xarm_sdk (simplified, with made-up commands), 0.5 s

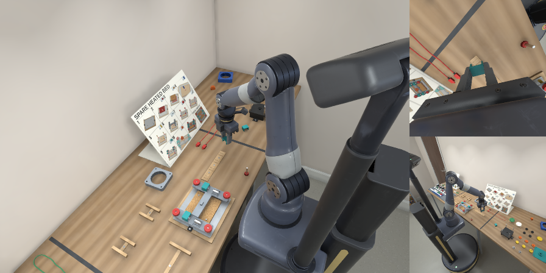R 380 -191 927, 1 -1 -100, -91 42 -1, 29. Base. Camera 13 554 1753, 39 -60 -70, -87 -49 -6
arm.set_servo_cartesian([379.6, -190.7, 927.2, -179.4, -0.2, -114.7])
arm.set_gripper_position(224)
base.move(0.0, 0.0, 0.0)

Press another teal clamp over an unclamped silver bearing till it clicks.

arm.set_servo_cartesian([342.3, -67.7, 927.3, -179.7, 0.5, -148.1])
arm.set_gripper_position(3)
